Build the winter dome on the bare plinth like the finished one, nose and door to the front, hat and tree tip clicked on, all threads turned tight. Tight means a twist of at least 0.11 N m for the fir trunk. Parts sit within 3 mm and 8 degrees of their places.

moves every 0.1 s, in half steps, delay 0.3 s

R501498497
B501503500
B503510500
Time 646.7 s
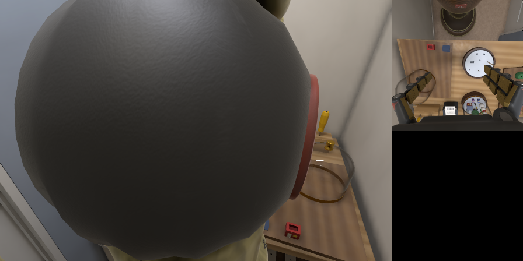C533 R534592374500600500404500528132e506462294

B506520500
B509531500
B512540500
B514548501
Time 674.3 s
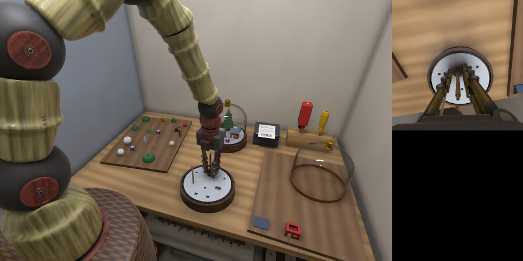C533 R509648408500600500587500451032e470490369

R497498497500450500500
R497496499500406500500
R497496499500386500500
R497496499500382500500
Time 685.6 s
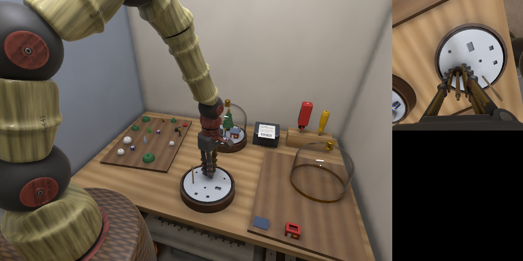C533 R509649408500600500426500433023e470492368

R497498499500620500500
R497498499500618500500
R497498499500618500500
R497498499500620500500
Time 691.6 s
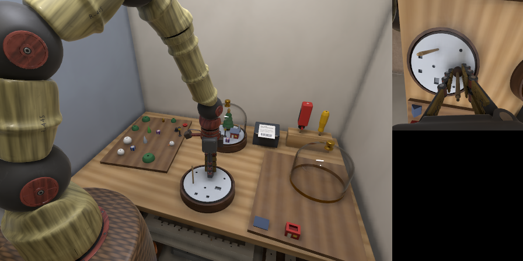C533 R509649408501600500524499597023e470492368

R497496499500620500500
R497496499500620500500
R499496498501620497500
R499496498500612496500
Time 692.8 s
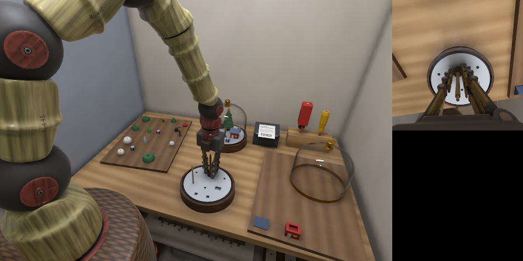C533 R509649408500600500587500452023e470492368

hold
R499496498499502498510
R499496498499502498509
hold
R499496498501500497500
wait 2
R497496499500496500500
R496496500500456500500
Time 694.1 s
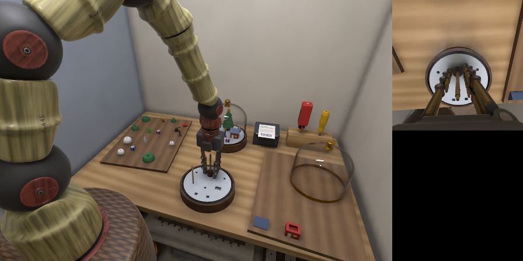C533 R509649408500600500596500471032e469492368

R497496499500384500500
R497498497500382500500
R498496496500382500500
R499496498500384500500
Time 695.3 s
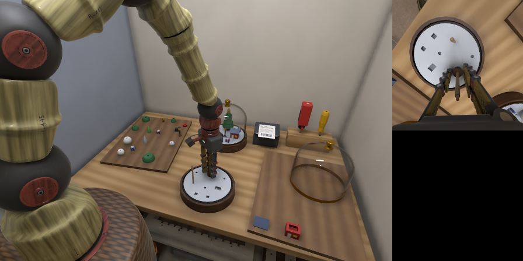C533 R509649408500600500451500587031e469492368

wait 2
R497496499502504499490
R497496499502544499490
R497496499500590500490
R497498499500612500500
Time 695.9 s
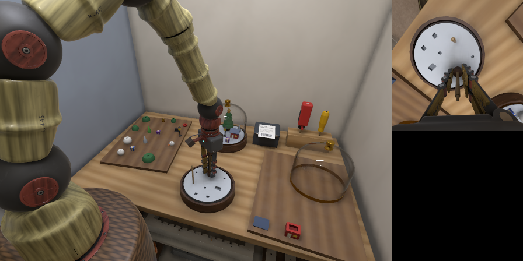C533 R509649408500600500451500587023e469492368

R497498499500618500500
R497496499502620499500
R499496498500620500500
R497496499500620500500
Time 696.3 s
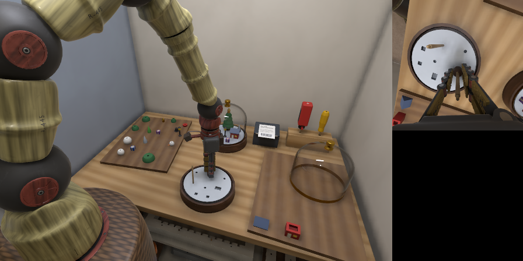C533 R509649408501600500513500599023e469492368

R497498499502620499500
R499496498501620497500
R499496498500620500500
R497498499500620500500
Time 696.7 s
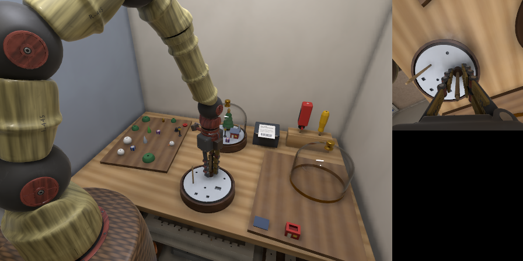C533 R509649408500600500584500554023e469492368

R499498498501614497500
R498496496499576498500
R499496498500532500500
hold
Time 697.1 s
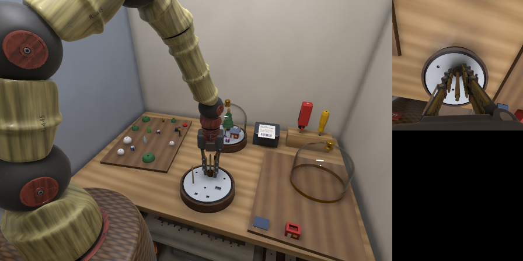C533 R509649408500600500598500481023e470492368

hold
R499496498499500498510
R499496498499500498509
hold
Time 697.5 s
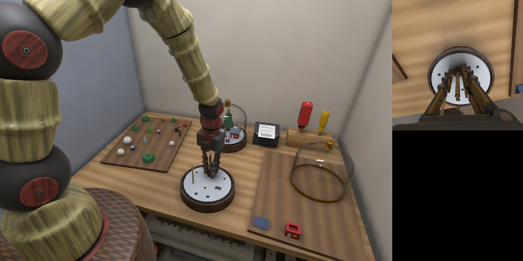C533 R509649408499600500586501449023e470492368

hold
hold
hold
hold
hold
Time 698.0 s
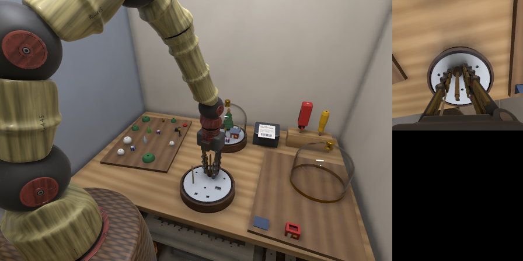C533 R510649408500600500586500449032e470492368

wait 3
R497482499
R497460499
R497430499
R497410499
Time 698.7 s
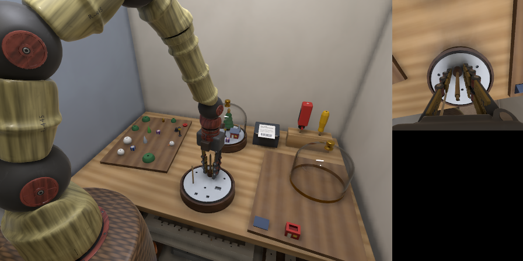C533 R509649408500600500586500449032e469491368

R495396502
R491394509
R478410528
R464432543500498500503
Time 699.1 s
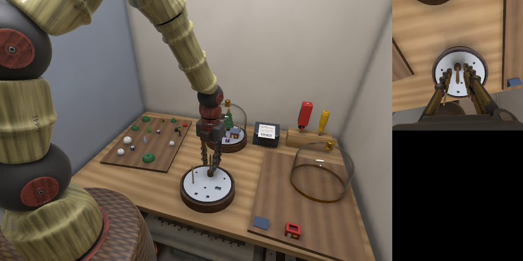C533 R509636408501600500586500449032e464484363

R457458550498486501500
R457474550498474501500
R453488552501466502500
R451492555501464502500
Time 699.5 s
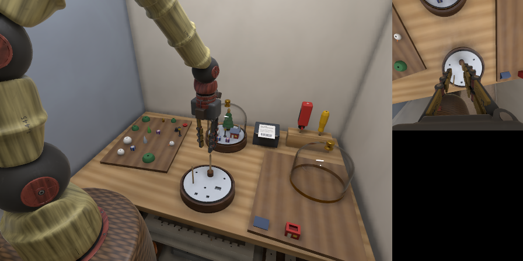C533 R505618413501600500586499450032e454476357

R444498561501464502500
R439504569503464501500
R434510576502464499500
R431512580500462500500
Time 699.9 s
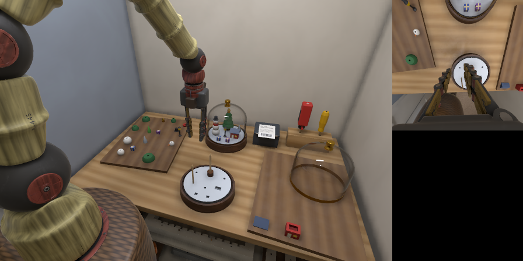C533 R494614426501600499596499474035e449476363

R429512581501462502500
R429514581501464502500
R431514580503464501500
R431512580503464501500
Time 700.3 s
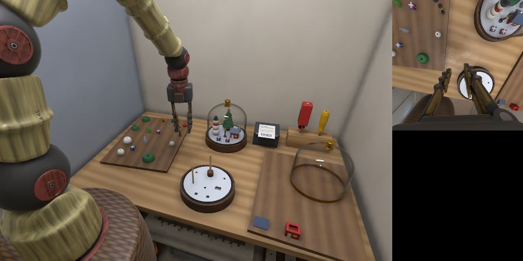C533 R479617443501600499600499501035e445480373

R431512580501464502500
R431512580501462502500
R432514582503462501500
R432514582503464501500
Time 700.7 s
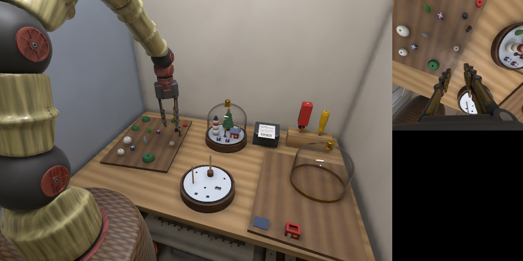C533 R466620459501600499597499525035e441485382

R434514576501464502500
R440516571501464502500
R447518566503464503500
R452522559503464503500
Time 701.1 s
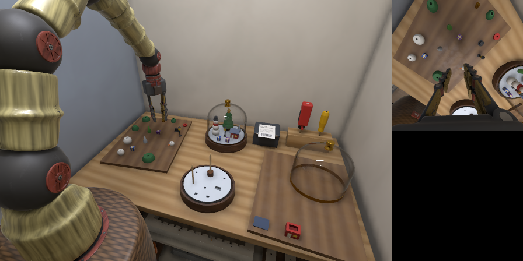C533 R449624479501600499585499553035e433495397

R457528550501470502500
R463534545501476502500
R468552536503486501500
R474564529
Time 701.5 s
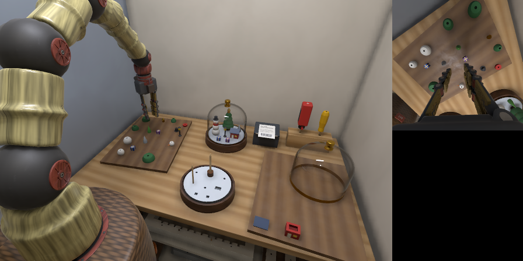C533 R438628492501600499570500572035e429502404

R483558516
R496540506
R504518498
hold
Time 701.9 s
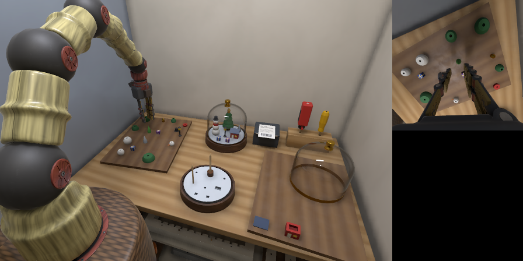C533 R431639501500600499561500579035e426513413

hold
R501496497500500500500
hold
hold
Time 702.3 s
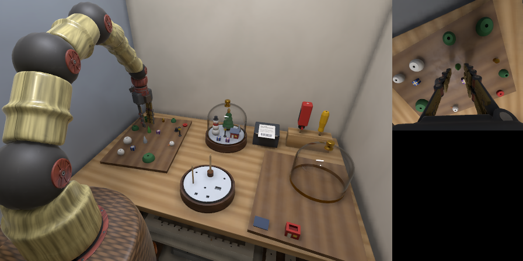C533 R430645502500600500561500579035e426516414

hold
hold
hold
hold
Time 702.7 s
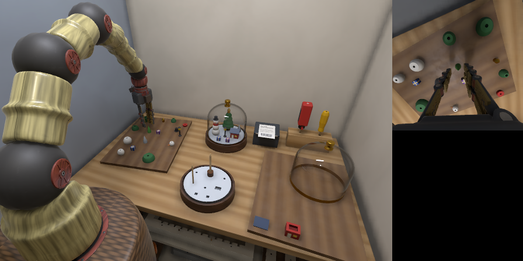C533 R430645502500600500561500579035e426517415

R503510497
R503524497
R502540495
R503546497
R502542495
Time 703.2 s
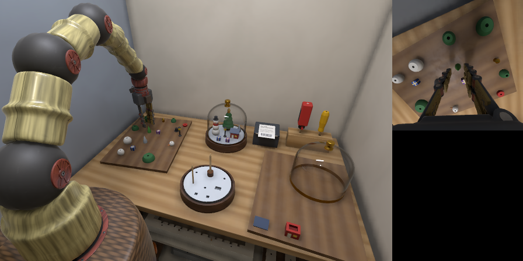C533 R430648502500600500561500579035e426518415

R503526497
R501508497
hold
hold
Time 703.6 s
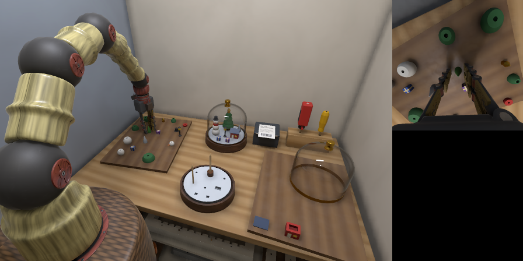C533 R430656502500600500561500579035e426523418

R501500497500500500482
hold
hold
hold
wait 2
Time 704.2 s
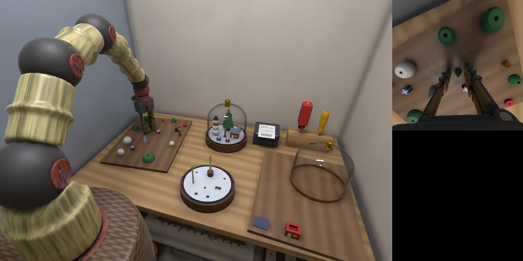C533 R430657502500600500561500579035e426524418

R500498496
hold
hold
R501498497500500500496
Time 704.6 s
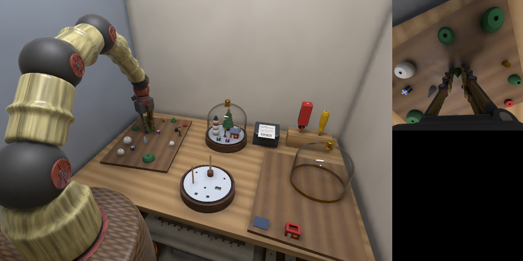C533 R431657502500600500561500579020e426524418

hold
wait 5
R501482497500500500490
R502464495
R509436487
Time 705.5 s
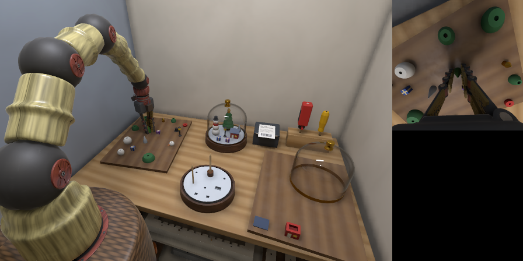C533 R430657502500600500561500579019e426524418

R517420475
R530418460500494500500
R541432444498486501500
R549446434498476501500
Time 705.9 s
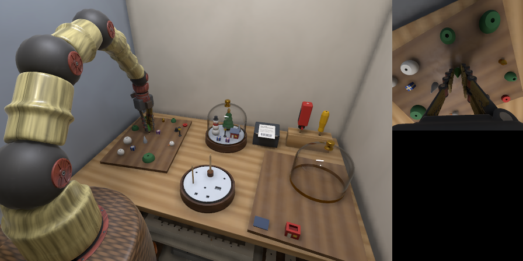C533 R432649500501600501561499579019e427515413

R554456425498470501500
R558464419498468501500
R560468415498468501500
R561472413497470499500
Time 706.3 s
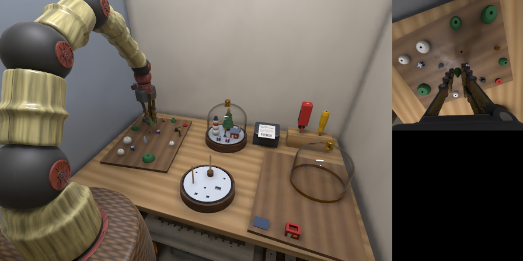C533 R440635488500600501550499586019e431501402

R561472413499472498500
R561474413497472499500
R562474415498472501500
R563476412498472501500
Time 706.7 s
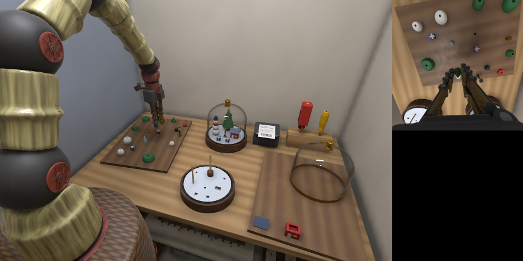C533 R451630473500600501532499595019e436493393

R563474412499472498500
R561474413499472498500
R561474413497472499500
R562476415497472499500
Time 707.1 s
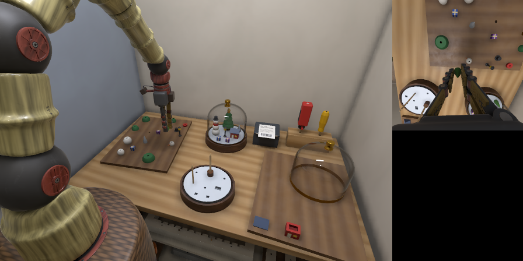C533 R464625454499600501512499599019e441485381

R562476415497472499500
R563476412497472499500
R562474415497472499500
R558478419499472498500
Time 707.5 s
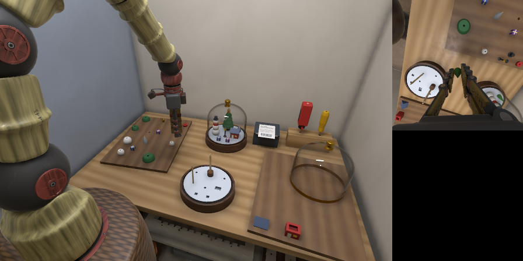C533 R478620436500600501491499600019e445478368

R553488428499474498500
R533508452497484499500
R515522480
R503518497
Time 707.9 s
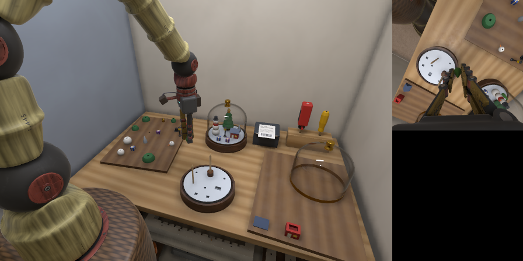C533 R491616418500600501470499596019e448474357

hold
hold
hold
hold
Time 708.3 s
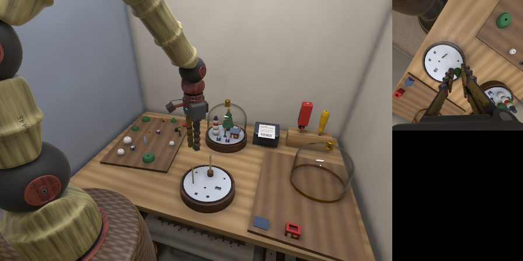C533 R496619412500600499464501593019e450475356

hold
R500498500
hold
hold
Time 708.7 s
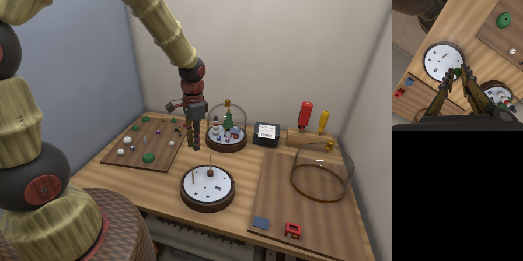C533 R495619412500600500464500593019e450475356

hold
hold
R499514498
R497534499
R497558499
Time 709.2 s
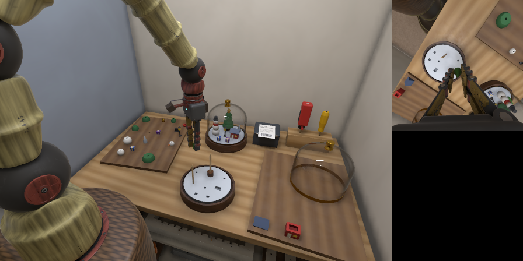C533 R495619412500600500464500593019e450475356

R500572500
R498582496
R498580496
R498562496
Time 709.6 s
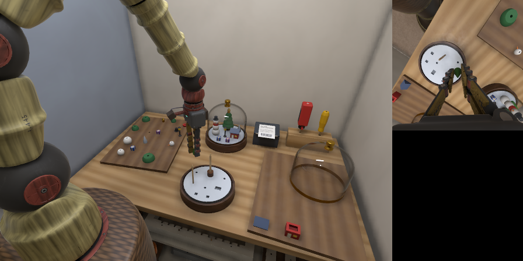C533 R495628412500600499464501593019e453478360

R498540496
R497518497502500499500
R497504497
hold
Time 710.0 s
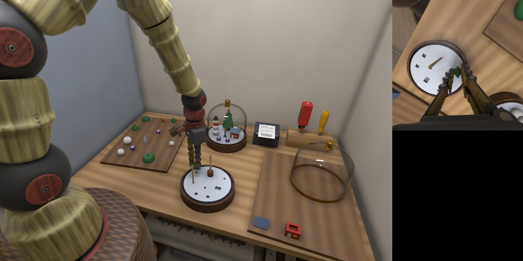C533 R496645412500600499464501593019e460488369

hold
hold
hold
hold
hold
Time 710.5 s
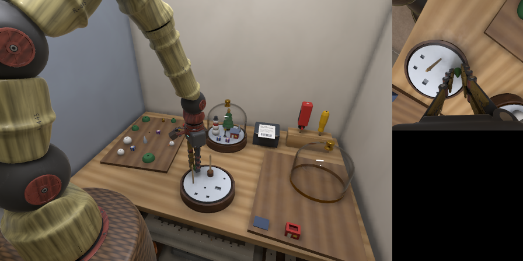C533 R495646412500600500464500593019e461488369

hold
R500504500
R500510500
R500512500
R499512498
R498512496
R498512496
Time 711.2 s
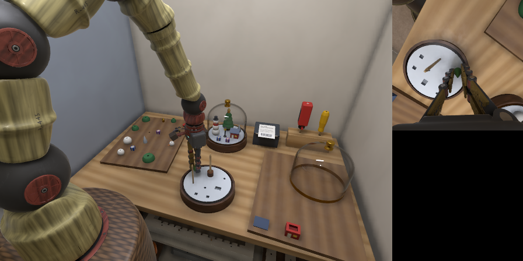C533 R496648413500600500464500593019e462490370

hold
R497500499
hold
hold
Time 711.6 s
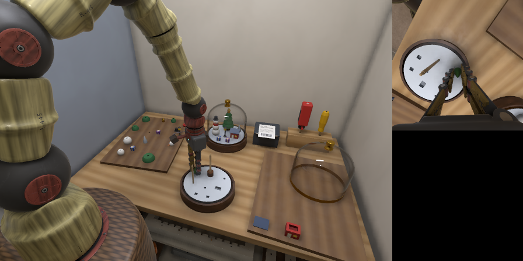C533 R496650412500600500464500593019e463491371

R499498498500500500510
R499498498500500500509
hold
hold
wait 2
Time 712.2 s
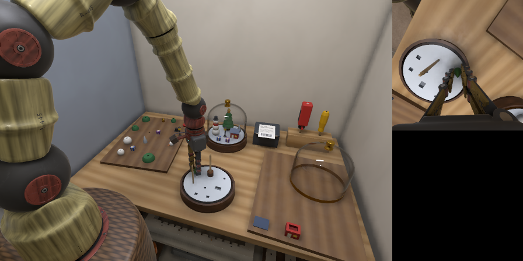C533 R496650412500600500464500593019e463491371

hold
R497500499
hold
hold
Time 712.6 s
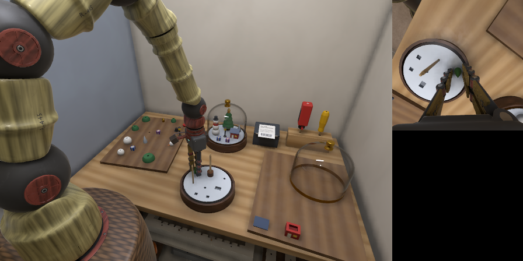C533 R496650412500600500464500593027e463491371

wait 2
R497484499
R497464499
R493434508
R481418515500500500506
R460422538
R438442557
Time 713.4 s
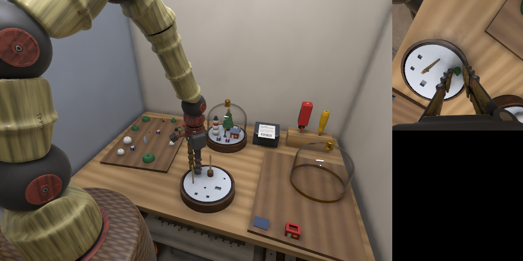C533 R495646413500600500464500593028e459487368

R428464573
R423482577
R421496578
R420502576
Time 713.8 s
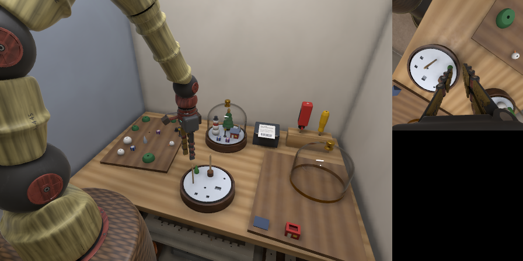C533 R486631422501600500464500593030e450481367

R421506573
R422508575
R420510576
R421510578
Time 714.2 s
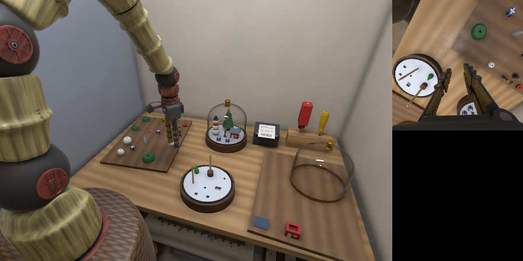C533 R471631437501600500464501593034e444483374

R423510577
R422510575
R422510575
R424512574
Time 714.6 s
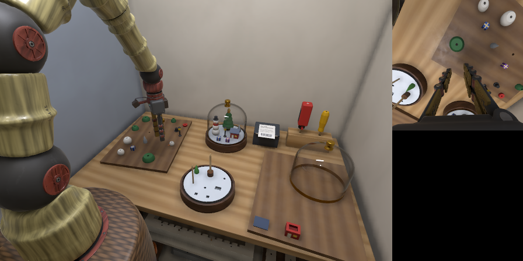C533 R454633453501600499464501593034e437488384

R433522566
R444534556
R467540533
R487536510
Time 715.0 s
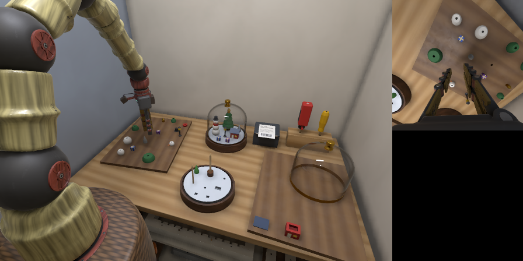C533 R438636470501600499464501593034e429494394

R501520497
hold
R501496497
hold
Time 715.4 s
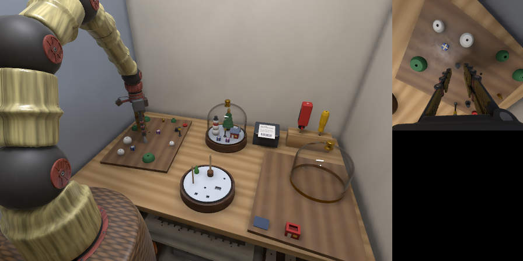C533 R429645478500600499464501593034e425503402

hold
hold
hold
hold
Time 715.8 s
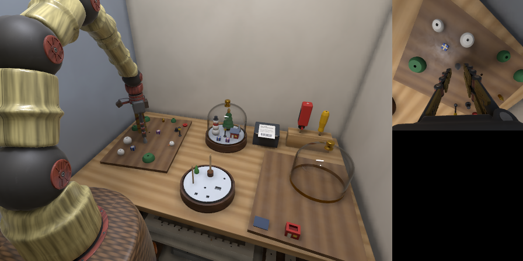C533 R429645478500600500464500593034e425503402

hold
R503510497
R504526498
R504542498
R502546499
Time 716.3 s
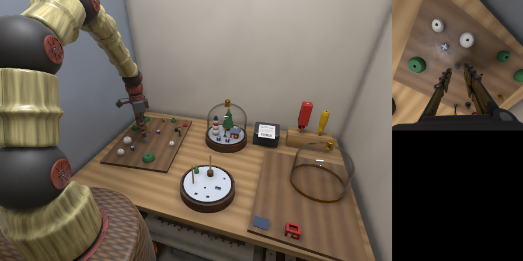C533 R429645478500600500464500593034e425503402

R500540496
R500526496
R501510497
R501500497
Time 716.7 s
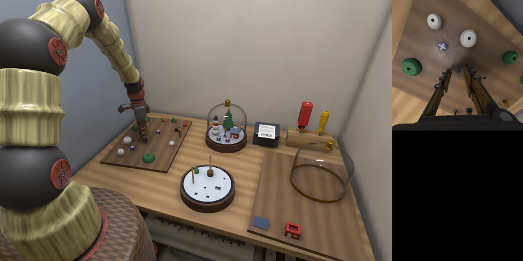C533 R430653478500600500464500593034e426508406

hold
R501498497500500500483
hold
hold
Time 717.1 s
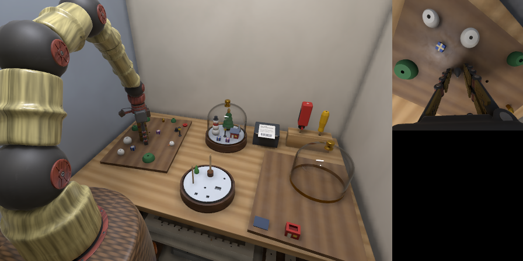C533 R430657478500600500464500593034e426510407

hold
hold
hold
hold
hold
